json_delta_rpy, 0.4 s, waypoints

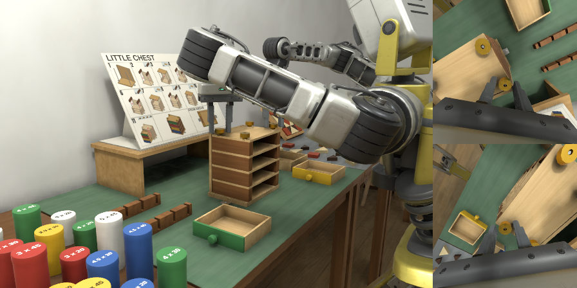R 381 -89 198, 0 0 -100, 64 77 1, 35. L 460 64 197, 0 0 -100, 64 77 0, 35. Base. Camera -110 825 383, 59 -77 -23, -79 -61 0

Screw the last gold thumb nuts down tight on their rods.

{"right": {"position": {"x": -0.5, "y": 0.4, "z": 0.0}, "rotation": {"roll": 0.0, "pitch": 0.1, "yaw": 52.5}}, "left": {"position": {"x": -0.2, "y": 0.4, "z": 0.3}, "rotation": {"roll": -0.2, "pitch": 0.0, "yaw": 53.0}}, "base": {"forward": -0.1, "left": 0.0, "turn_left": 0.0}}
